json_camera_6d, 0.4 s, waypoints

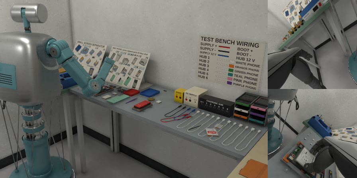R -258 -19 2001, 2 94 35, -74 -23 64, 41, tips 15 18 125, 21 73 125, 4 76 125. L -922 118 2030, 1 93 35, -44 32 -84, 96, tips 15 12 123, 21 -106 124, 4 -106 125. Base. Camera 1543, -1 -93 -36
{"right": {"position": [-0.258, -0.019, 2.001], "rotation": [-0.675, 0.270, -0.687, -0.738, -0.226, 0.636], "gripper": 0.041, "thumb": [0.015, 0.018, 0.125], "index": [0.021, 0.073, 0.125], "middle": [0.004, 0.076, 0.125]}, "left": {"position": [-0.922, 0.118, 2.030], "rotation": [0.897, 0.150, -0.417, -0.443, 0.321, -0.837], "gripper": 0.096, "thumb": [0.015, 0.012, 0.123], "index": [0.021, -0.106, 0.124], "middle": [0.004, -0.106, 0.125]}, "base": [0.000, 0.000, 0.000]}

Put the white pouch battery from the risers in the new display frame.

{"right": {"position": [-0.260, -0.014, 2.007], "rotation": [-0.676, 0.271, -0.685, -0.737, -0.229, 0.636], "gripper": 0.026, "thumb": [0.016, 0.030, 0.123], "index": [0.020, 0.066, 0.124], "middle": [0.004, 0.072, 0.124]}, "left": {"position": [-0.922, 0.118, 2.030], "rotation": [0.897, 0.150, -0.417, -0.443, 0.322, -0.837], "gripper": 0.096, "thumb": [0.015, 0.012, 0.123], "index": [0.021, -0.106, 0.124], "middle": [0.004, -0.106, 0.125]}, "base": [0.000, 0.000, 0.000]}
